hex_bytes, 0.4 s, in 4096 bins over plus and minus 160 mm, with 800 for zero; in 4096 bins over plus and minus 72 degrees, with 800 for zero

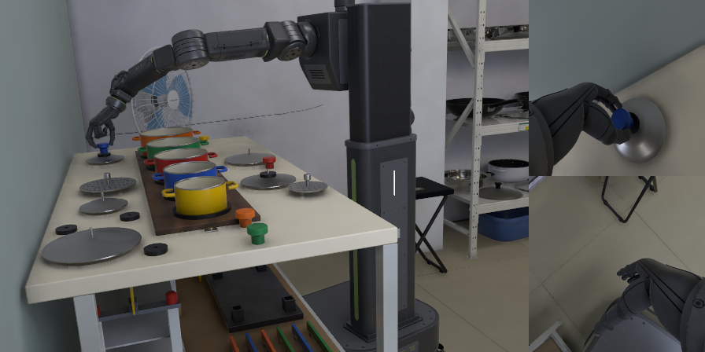R 385 736 2096, -76 64 -14, 53 73 43, 81, tips 13 -10 103, 18 89 104, 3 90 105, -11 90 102, -24 88 86. L -525 269 1654, 0 100 1, 84 -1 54, 38, tips 13 -14 104, 20 -64 105, 5 -65 105, -8 -34 55, -18 -33 50. Base. Camera 1177, -1 24 97, 100 6 0

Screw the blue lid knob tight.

8008008008008008000008008008008008008008008008008008008008008008007F68077F98057FA70BA0F7FD80580180E7FE800801802804800800800800800800800800800
